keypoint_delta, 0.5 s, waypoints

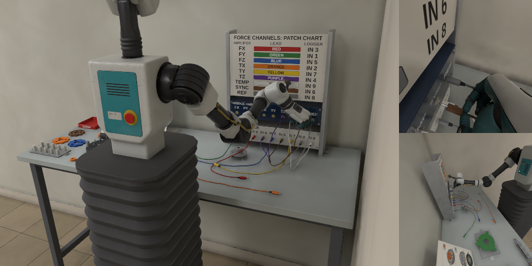R 426 581 1505, 13 91 39, 87 8 -48, 0, tips 17 36 107, 19 52 108, 6 45 65, -10 43 57, -21 41 52. Base. Camera 736, -2 36 93, 100 5 0

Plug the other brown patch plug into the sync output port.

R502496505501499504501499504t501505498i501496498m500500500r500500500l500500500 B500500500
